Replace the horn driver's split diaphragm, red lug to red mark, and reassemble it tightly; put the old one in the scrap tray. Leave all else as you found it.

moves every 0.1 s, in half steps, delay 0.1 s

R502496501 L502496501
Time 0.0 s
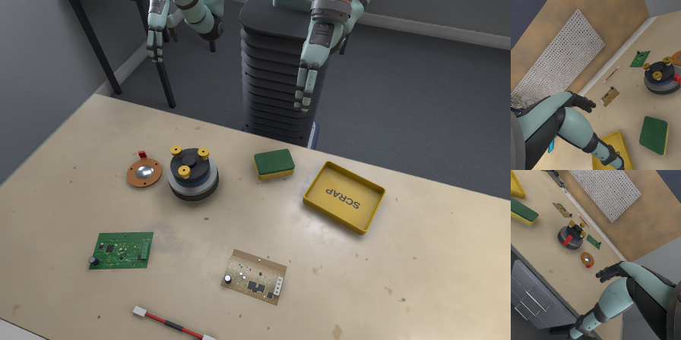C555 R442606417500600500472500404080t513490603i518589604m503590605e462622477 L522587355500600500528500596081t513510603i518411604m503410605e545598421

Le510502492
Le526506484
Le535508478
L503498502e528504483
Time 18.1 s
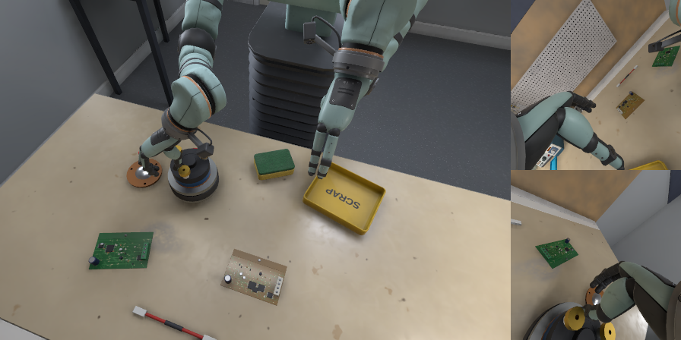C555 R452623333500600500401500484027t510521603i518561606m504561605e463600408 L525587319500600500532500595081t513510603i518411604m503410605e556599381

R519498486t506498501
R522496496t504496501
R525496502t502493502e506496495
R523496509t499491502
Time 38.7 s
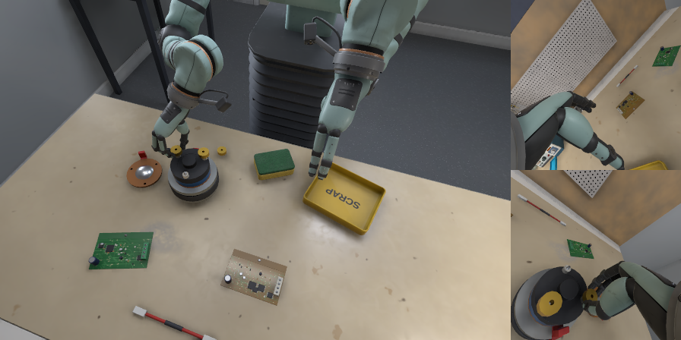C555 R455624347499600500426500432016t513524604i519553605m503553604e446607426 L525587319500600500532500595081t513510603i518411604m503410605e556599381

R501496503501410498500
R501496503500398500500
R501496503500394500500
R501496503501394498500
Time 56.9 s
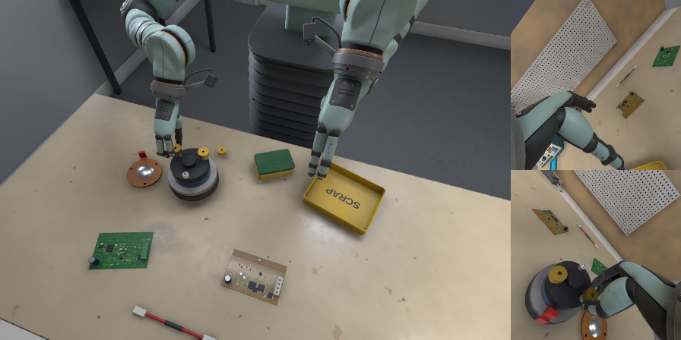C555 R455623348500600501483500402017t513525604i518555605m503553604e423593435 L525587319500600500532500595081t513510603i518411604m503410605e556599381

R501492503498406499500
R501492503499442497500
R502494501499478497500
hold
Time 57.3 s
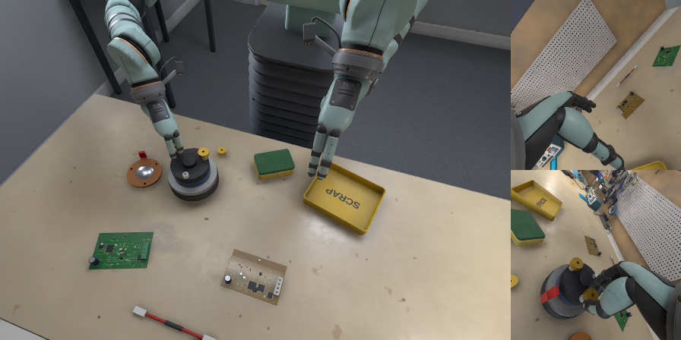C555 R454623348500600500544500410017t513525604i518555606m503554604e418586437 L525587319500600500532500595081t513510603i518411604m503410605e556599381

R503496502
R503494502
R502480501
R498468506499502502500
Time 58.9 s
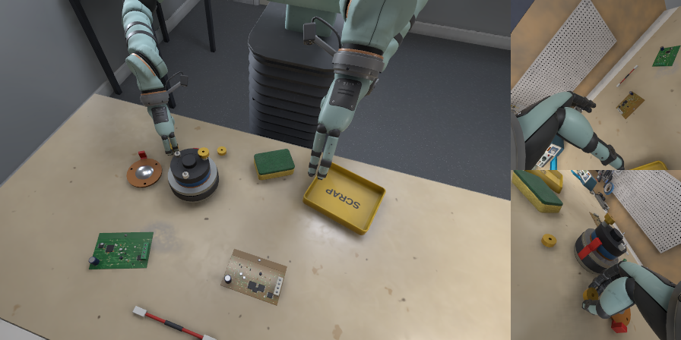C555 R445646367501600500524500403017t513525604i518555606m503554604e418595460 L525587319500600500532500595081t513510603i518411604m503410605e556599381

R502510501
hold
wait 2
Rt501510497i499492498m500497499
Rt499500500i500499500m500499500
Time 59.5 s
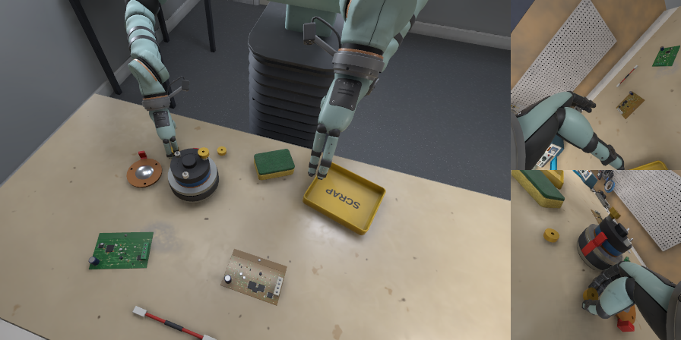C555 R445648367500600500523500403017t513525604i518555606m503554604e419596460 L525587319500600500532500595081t513510603i518411604m503410605e556599381

Rt500499500i500501500m500501500
Rt500499500i500502500m500502500
Rt500499500i500502500m500503500
Rt500498500i500503500m500503500
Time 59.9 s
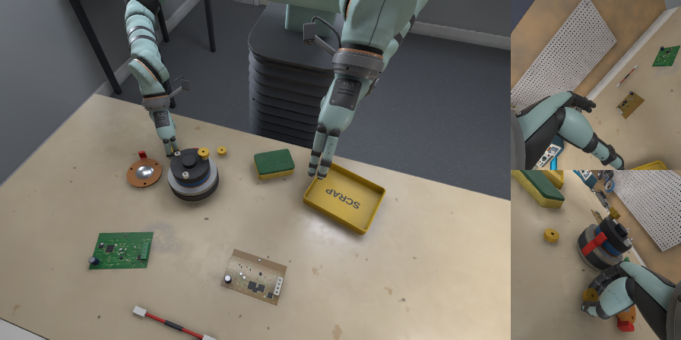C555 R445648367500600500523500403021t512523605i518557606m503555605e419596460 L525587319500600500532500595081t513510603i518411604m503410605e556599381

Rt500492499i500507499m500508500
Rt500493500i500506500
Ri500504500
hold
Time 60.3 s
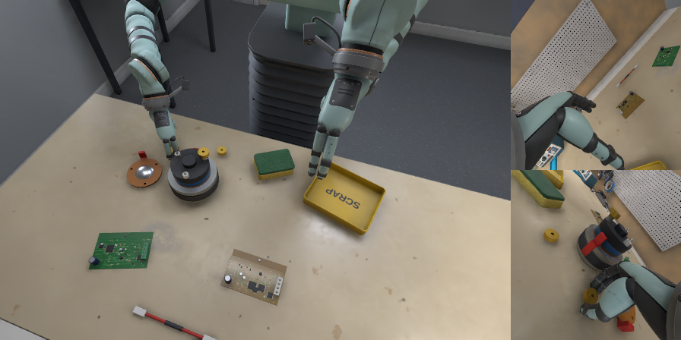C555 R445648367500600500523500403032t512517604i518563605m503562605e419596460 L525587319500600500532500595081t513510603i518411604m503410605e556599381

hold
Rm500500501
R503486499
R503468499
R503446502500514500500
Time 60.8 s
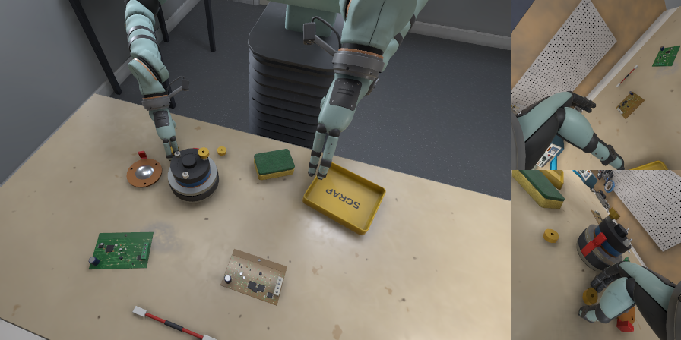C555 R445647367500600500523500403036t512515605i518564606m503564605e419596460 L525587319500600500532500595081t513510603i518411604m503410605e556599381

R502424504500536500500
R503410499500554500500
R504404498502564501500
R517412490502568501500
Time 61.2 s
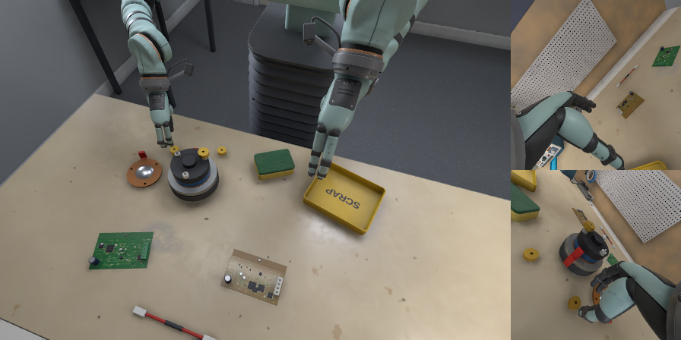C555 R445633367501600500499500400036t512515605i518564606m503564606e417593459 L525587319500600500532500595081t513510603i518411604m503410605e556599381

R531430475500570500500
R549452460500572500500
R566474446502572501500e595546374
R577488436502568501500
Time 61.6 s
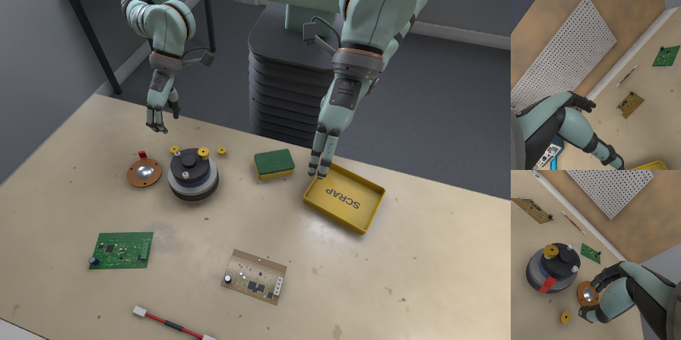C555 R451618362501600500449501414036t512515605i518564606m503564606e424597442 L525587319501600500532500595081t513510603i518411604m503410605e556599381

R581494434499566502500
R573494446499556502500e658536421
R555496462501540503500e636524452
R534498482501522503500e586510476
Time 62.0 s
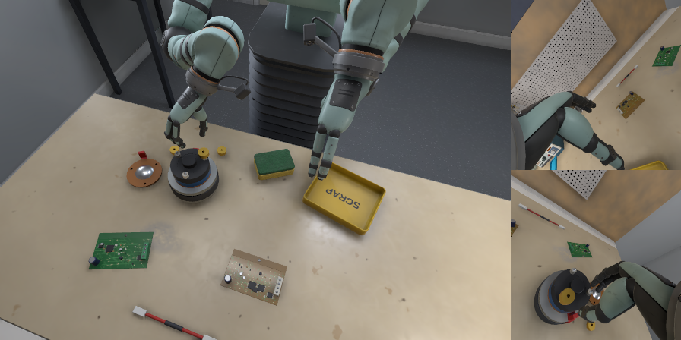C555 R466616349501600500414501448036t512515605i518564606m503564606e454607420 L525587319500600500532500595081t513510603i518411604m503410605e556599381

hold
R504500501500502500500
hold
hold
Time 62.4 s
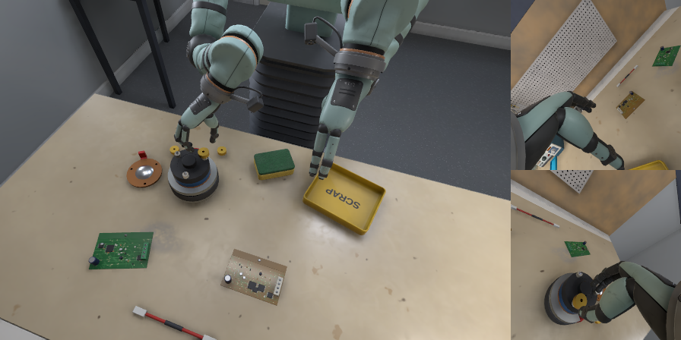C555 R470617346500600500409500458036t512515605i518564606m503564606e466608417 L525587319500600500532500595081t513510603i518411604m503410605e556599381

hold
hold
hold
hold
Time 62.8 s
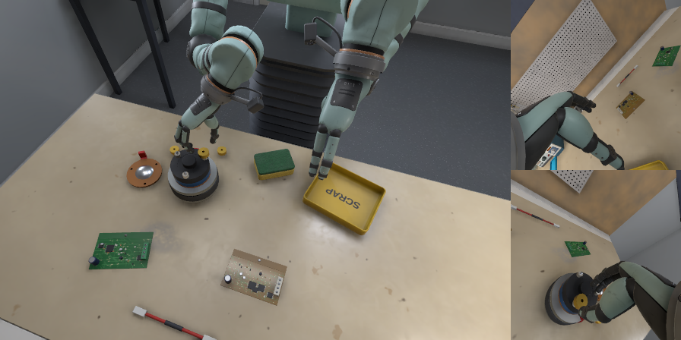C555 R470617346500600500409500458036t512515605i518564606m503564606e466608417 L525587319500600500532500595081t513510603i518411604m503410605e556599381

R501498506
hold
R501496503
hold
R502496501
R502506501
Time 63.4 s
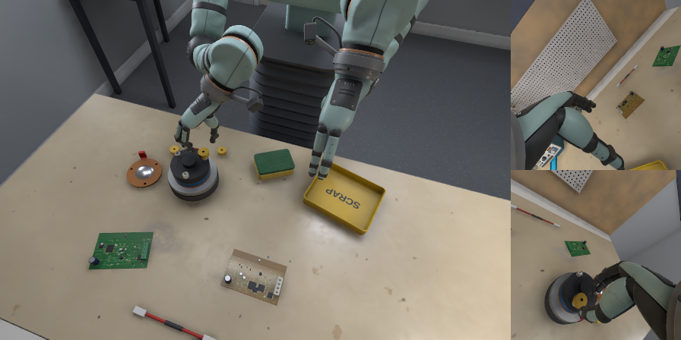C555 R470617346500600500409500457036t512515605i518564606m503564606e466608417 L525587319500600500532500595081t513510603i518411604m503410605e556599381

R501522503
R501528503
R501526503
R499518502
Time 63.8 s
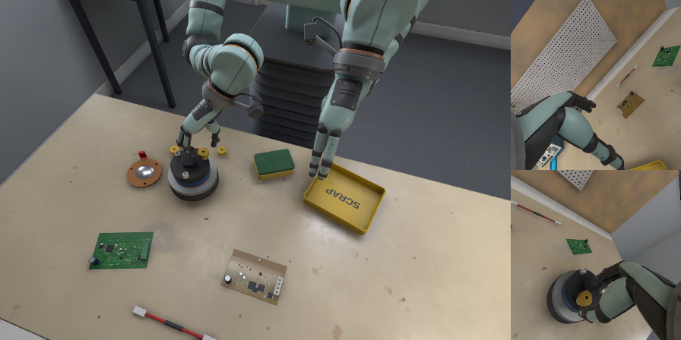C555 R470621346500600500410500457036t512515605i518564606m503564606e463608418 L525587319500600500532500595081t513510603i518411604m503410605e556599381

hold
hold
hold
Rt500506500i500493500m500494500
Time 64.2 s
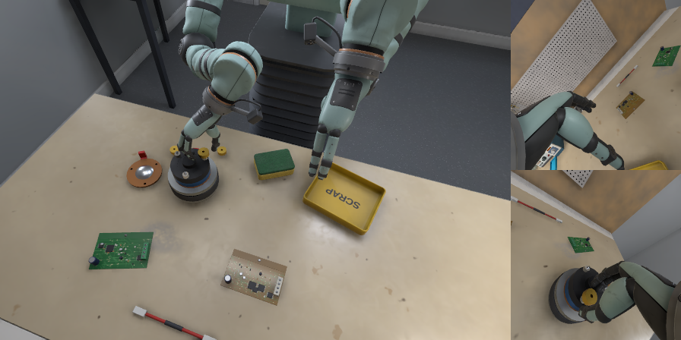C555 R470624346500600500409500457036t512515605i518564606m503564606e461608419 L525587319500600500532500595081t513510603i518411604m503410605e556599381

Rt500512500i500488500m500489500
Rt501508499i499495499m500497499
Rt500501500i500497500m500498500
Rt500501499i500497499m500498499
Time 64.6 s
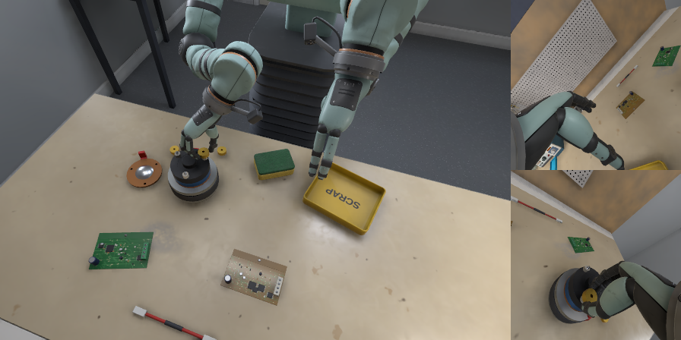C555 R470624346500600500410500457022t512522605i518556606m503557605e461608419 L525587319500600500532500595081t513510603i518411604m503410605e556599381

Rt501512497i500489498m501494499
Rt503523492i499483494m501491497
Rt503529488i499480492m501490496
hold
hold
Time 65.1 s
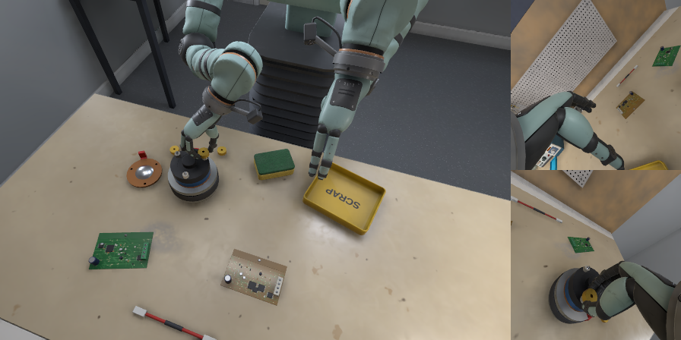C555 R470624346500600500409500458017t513524604i519554605m504553605e461608419 L525587319500600500532500595081t513510603i518411604m503410605e556599381

R502496501500496500500
R501496503500488500500t504527489
R501496503500478500500e452482499
R501496503500470500500
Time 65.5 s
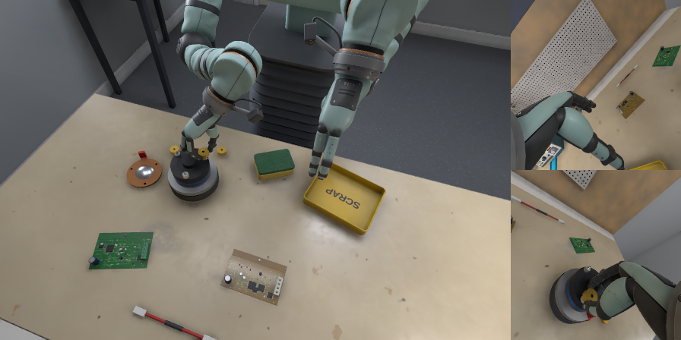C555 R470624346500600500411500454016t512525604i521553605m504554605e459608419 L525587319500600500532500595081t513510603i518411604m503410605e556599381

R501496503500460500500
R501496503500452500500
R501496503500442500500
R501496503500430500500
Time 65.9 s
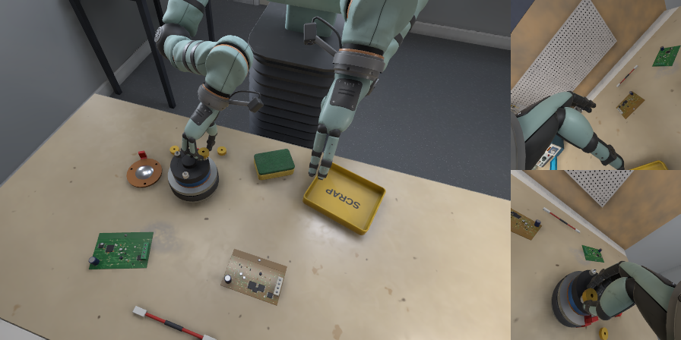C555 R470624346500600500428500431016t512525604i521553605m504554605e445602420 L525587319500600500532500595081t513510603i518411604m503410605e556599381

R501496503501416498500t506527488i496481492
R502496504501404498500
R502496504501396498500
R502496504500392500500
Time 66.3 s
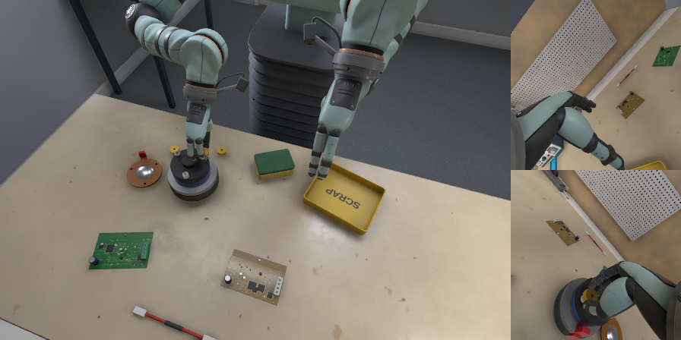C555 R470624346500600501481501402016t512525604i520554605m504554605e428593426 L525587319500600500532500595081t513510603i518411604m503410605e556599381

R501496503498392499500
R501498503499392497500
R501496503501394498500t505526489m500490496
R501496503500394500500
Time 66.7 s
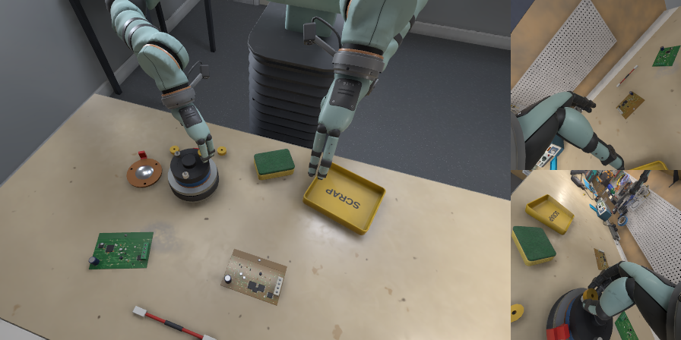C555 R470624347499600500559501419016t513525604i519554605m504554605e421584428 L525587319500600500532500595081t513510603i518411604m503410605e556599381

R501496503500394500500e537492443
R501496503501394498500
R501496503500394500500
R502496504500392500500
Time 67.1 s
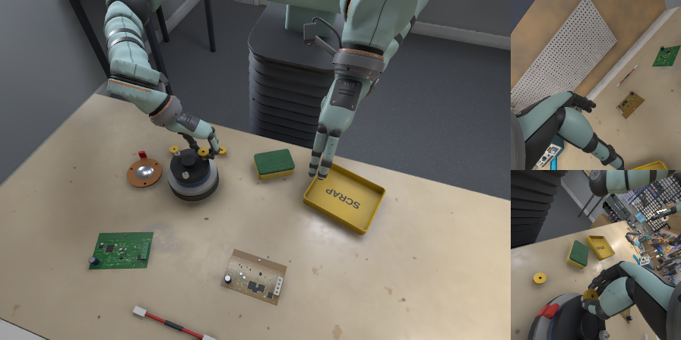C555 R470624347500600500599500486016t514525604i519554605m503554605e427580417 L525587319500600500532500595081t513510603i518411604m503410605e556599381

R502496504500416500500
R503496502500460500500t502526489
R502496504
hold
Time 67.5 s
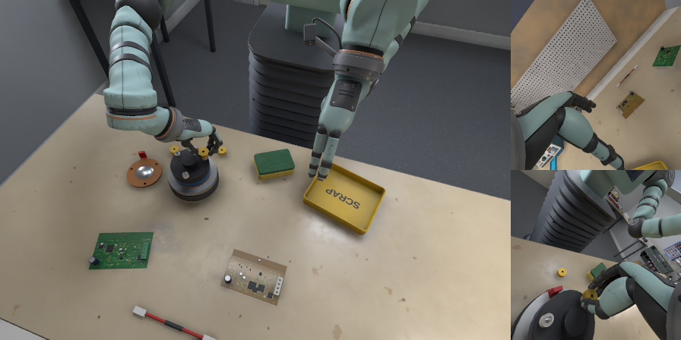C555 R470624346501600500590499543016t516525604i519554605m503553604e437576405 L525587319500600500532500595081t513510603i518411604m503410605e556599381

hold
R502496504499506502500t500514496i499490497m501496499
R502496504499512502500t501500500i500500501m500499500
R501498503500528500500t501499500i500501500m500501500
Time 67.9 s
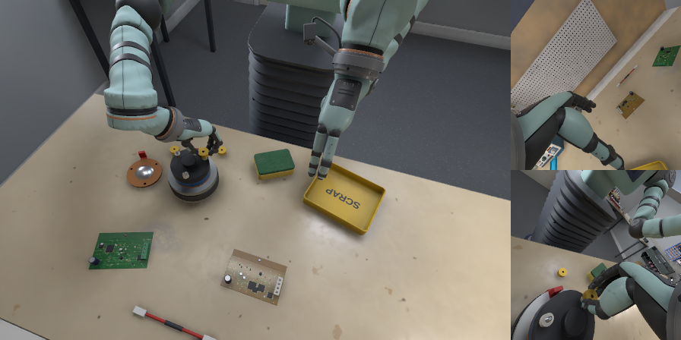C555 R470624346500600500591500542016t515524604i518553605m503553605e437576405 L525587319500600500532500595081t513510603i518411604m503410605e556599381

R501498503500546500500t501499500i500502500m500502500
R502498504500574500500t501499499i500502499m500502499
R501496503500598500500t501498500i500503500m500503500
R502496501500608500500t499496500i500505500m500505500
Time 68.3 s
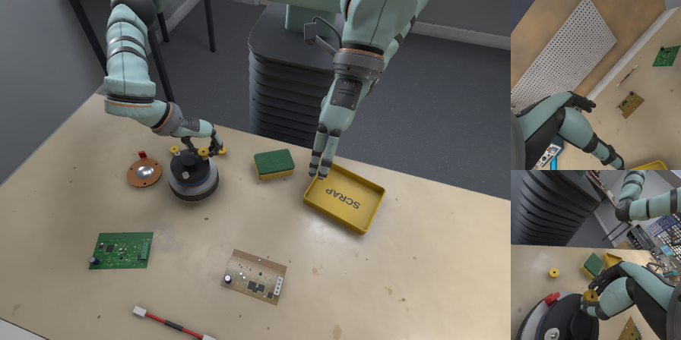C555 R470624347500600500600500507021t515522604i519556605m503555605e430579412 L525587319500600500532500595081t513510603i518411604m503410605e556599381

R502496501500610500500i499504500m501505500
R503498502498608499500t498497500e468510554
R504498501498608499500m501501500
R504496501498608499500t499500500
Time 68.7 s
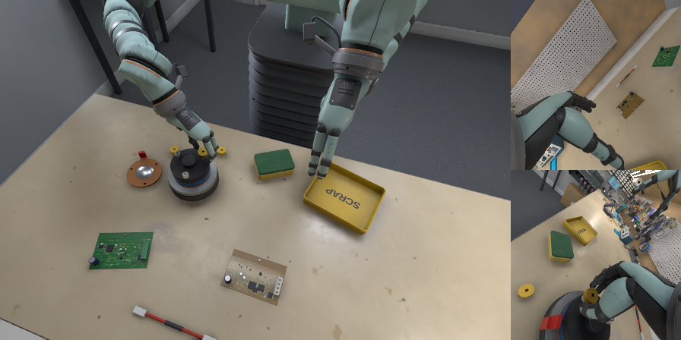C555 R470624347499600501573501432029t514518604i518560605m503561605e421581426 L525587319500600500532500595081t513510603i518411604m503410605e556599381

R503494499498602499500e515528503
R503496499497564501500
R503496499497524501500
hold
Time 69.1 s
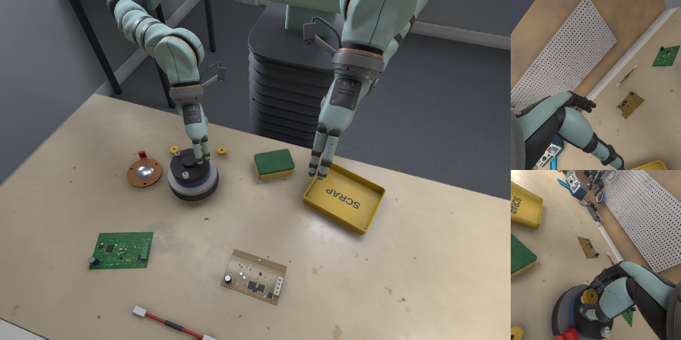C555 R470624346501600500515500401030t513518604i518560605m504560605e422586429 L525587319500600500532500595081t513510603i518411604m503410605e556599381

hold
hold
hold
R495498489502500501500
R490498476
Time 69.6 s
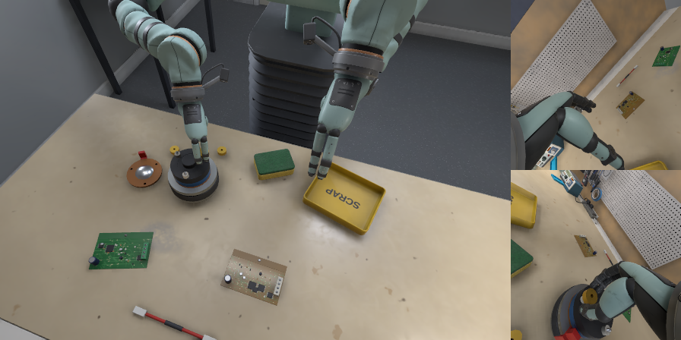C555 R470624346501600499513499401030t513518604i518560605m504560605e422586429 L525587319500600500532500595081t513510603i518411604m503410605e556599381

R491496474
R493496478t499503500
R499496480t499507500
R507496478t500509499
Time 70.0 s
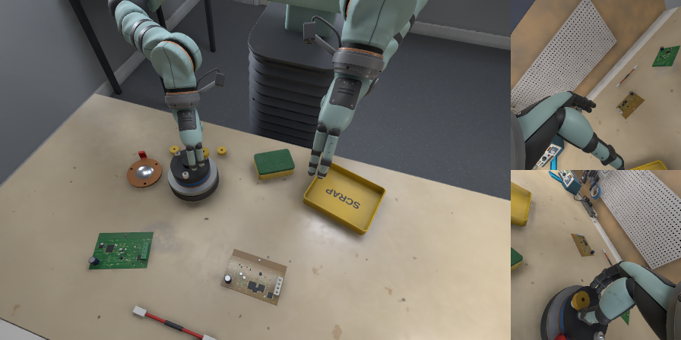C555 R468624342500600500513500401036t512511605i518560605m504560605e423585426 L525587320500600500532500595081t513510603i518411604m503410605e556599381

R515496481t502510499
R519496486t505510499
R522496496t507508500
R524496504t508505500
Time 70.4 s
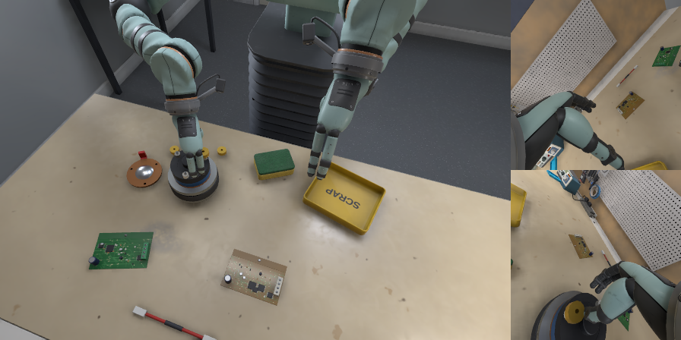C555 R469624337500600500513500401029t508519604i518560605m504560605e425585422 L525587319501600500532500595081t513510603i518411604m503410605e556599381

R521498512
R515498517t506497501
R508498520t503495501
R503498521t501492501
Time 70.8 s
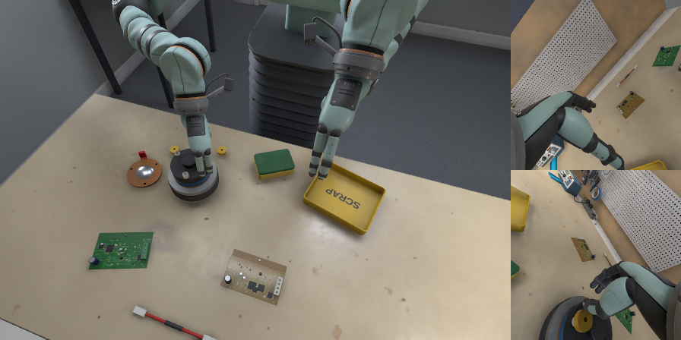C555 R473624339500600500513500401021t515527603i518560605m504560605e426586422 L525587319500600500532500595081t513510603i518411604m503410605e556599381

R495498521t499491501
R488498521t497489502
R484498516t494489502
R482498509t493490501
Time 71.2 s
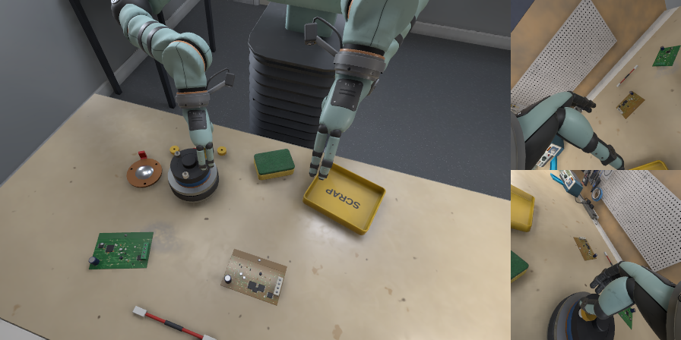C555 R473624343500600500513500401025t520523604i518560605m504560605e424586425 L525587319500600500532500595081t513510603i518411604m503410605e556599381

R480498501t491494500
R483498493t492498500
R487496487t495501500
R494496484t497503500
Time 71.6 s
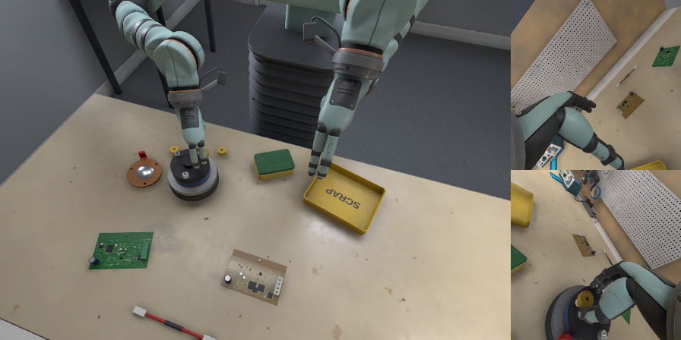C555 R469624343500600500512500401036t512512605i518560605m504560605e423585427 L525587319500600500532500595081t513510603i518411604m503410605e556599381

R502496482t501505499
R507496483t503506499
R513496485t505506499
R518496488t506507500
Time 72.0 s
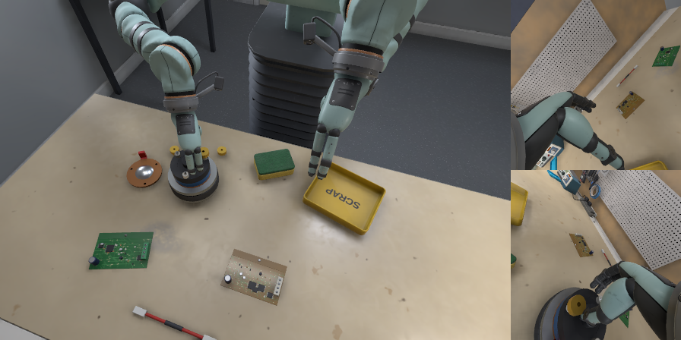C555 R468624339500600500513500401034t508513604i518560605m504560605e424585424 L525587319500600500532500595081t513510603i518411604m503410605e556599381

R522496496t507506500
R525496502t508505500
R524496511t509501500
R519498518t508497501
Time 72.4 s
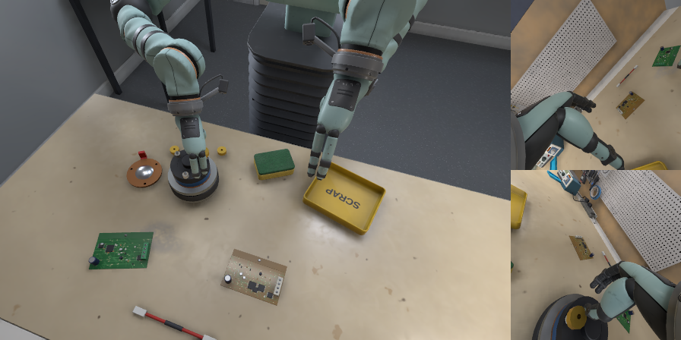C555 R471624337500600500513500401024t509523603i518560605m504560605e426585422 L525587319501600500532500595081t513510603i518411604m503410605e556599381

R510498521t506494501
R503500524t503492502
R496500524t501491502
R490500522t498489502
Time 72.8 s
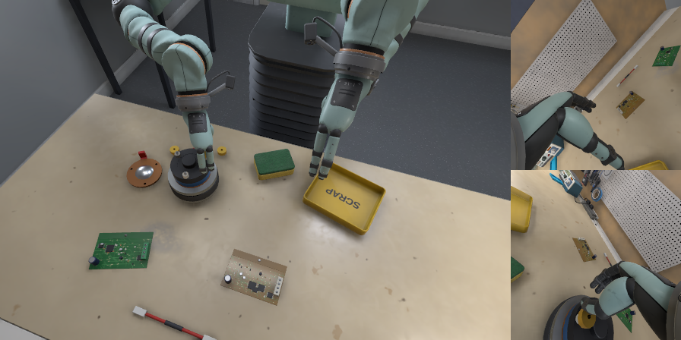C555 R474623341500600500513500401022t519525603i518560605m504560605e425586423 L525587319500600500532500595081t513510603i518411604m503410605e556599381

R484498516t495490501
R482498509t493493501
R483498500t492497500
R486496493t493500500
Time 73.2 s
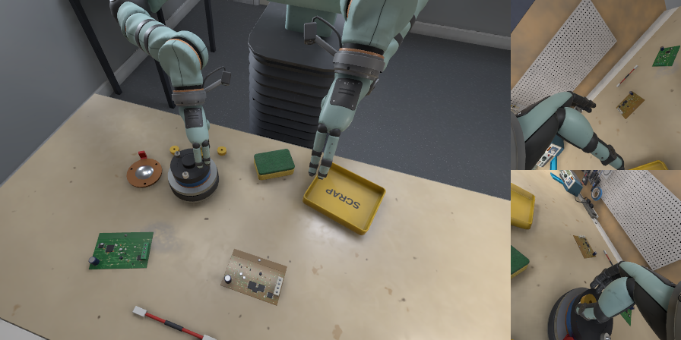C555 R470624344500600500512500401034t517514605i518560605m504560605e423586426 L525587319500600500532500595081t513510603i518411604m503410605e556599381

R489496488t496502499
R494496484t498503499
R502496482t499505499
R507496483t501505500
